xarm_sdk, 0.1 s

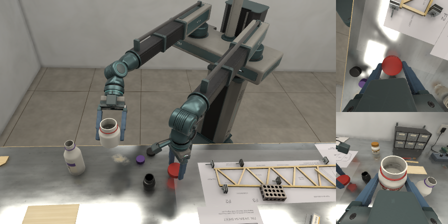R 907 100 167, 64 57 -51, 67 -74 0, 67. L 786 296 51, 0 0 -100, 35 93 0, 56. Camera 1209 564 772, -59 -45 -67, -65 75 6
right.set_servo_cartesian([907.1, 100.0, 166.7, 179.6, -59.1, 42.3])
right.set_gripper_position(710)
left.set_servo_cartesian([785.8, 296.5, 50.9, 180.0, -0.2, 159.2])
left.set_gripper_position(600)

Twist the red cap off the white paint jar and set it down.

right.set_servo_cartesian([907.9, 100.1, 137.6, 179.7, -58.9, 42.3])
right.set_gripper_position(606)
left.set_servo_cartesian([786.2, 296.3, 22.1, 180.0, -0.2, 159.2])
left.set_gripper_position(572)
